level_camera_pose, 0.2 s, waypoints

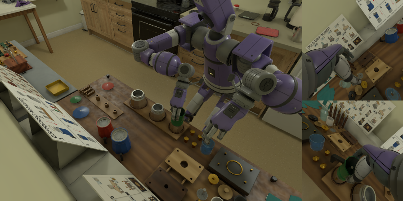R 139 698 624, 1 100 0, -43 0 -90, 60, tips 13 9 124, 24 84 125, 7 85 125, -11 43 56. L 225 529 379, 0 100 0, 81 0 59, 75, tips 15 -2 124, 24 -92 126, 6 -91 125, -10 -41 66. Base. Camera 832, 0 70 72, 100 0 0
R535674406501600500457500410060t500500500i500500500m500500500r500500500 L556632345500600500581500559075t500500500i500500500m500500500r500500500 B500500500

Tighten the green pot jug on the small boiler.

R535676406501600500448500415045t506546487i498475496m499477494 L556632345500600500581500559074t500501500
